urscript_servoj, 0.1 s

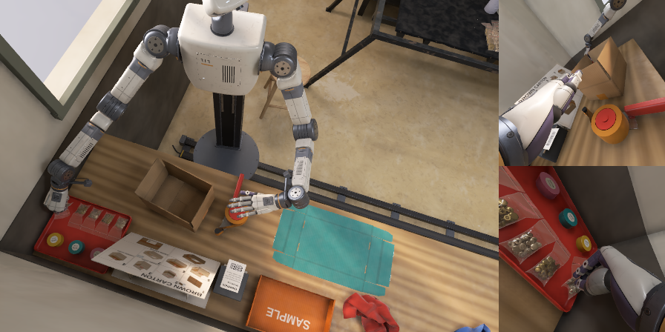R joints 33 35 -2 42 32 -41 -31, 624 -607 861, -1 -31 -95, 100 -1 0, 0, tips 13 36 125, 25 49 125, 5 51 126, -10 42 56, -22 42 51. L joints 17 28 -7 86 88 -80 -72, 523 191 963, 10 -41 -91, -21 88 -42, 30, tips 56 -104 74, 27 -144 97, 5 -153 102, -18 -145 97, -40 -123 85. Torso joints 838. Base. Camera 875 156 2241, -38 0 -92, -14 99 6
servoj([0.5807, 0.6167, -0.0355, 0.7324, 0.5649, -0.7130, -0.5433]) # right
rq_move(255) # right
set_thumb([0.013, 0.036, 0.125]) # right
set_index([0.025, 0.049, 0.125]) # right
set_middle([0.005, 0.051, 0.126]) # right
set_ring([-0.010, 0.042, 0.056]) # right
set_little([-0.022, 0.042, 0.051]) # right
servoj([0.3012, 0.4820, -0.1205, 1.4973, 1.5324, -1.3895, -1.2628]) # left
rq_move(176) # left
set_thumb([0.056, -0.104, 0.074]) # left
set_index([0.027, -0.144, 0.097]) # left
set_middle([0.005, -0.153, 0.102]) # left
set_ring([-0.018, -0.145, 0.097]) # left
set_little([-0.040, -0.123, 0.085]) # left
set_torso([0.838])
set_base([0.000, 0.000, 0.0000])

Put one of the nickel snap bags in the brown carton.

servoj([0.5175, 0.6371, 0.0031, 0.9556, 0.5787, -0.8772, -0.4260]) # right
set_thumb([0.016, 0.055, 0.119]) # right
set_index([0.021, 0.041, 0.122]) # right
set_middle([0.006, 0.044, 0.121]) # right
set_ring([-0.010, 0.043, 0.055]) # right
set_little([-0.021, 0.042, 0.051]) # right
servoj([0.3030, 0.4815, -0.1213, 1.4938, 1.5322, -1.3899, -1.2637]) # left
rq_move(175) # left
set_index([0.027, -0.143, 0.098]) # left
set_middle([0.005, -0.154, 0.102]) # left
set_little([-0.040, -0.122, 0.086]) # left
set_base([0.000, 0.000, -0.0001])
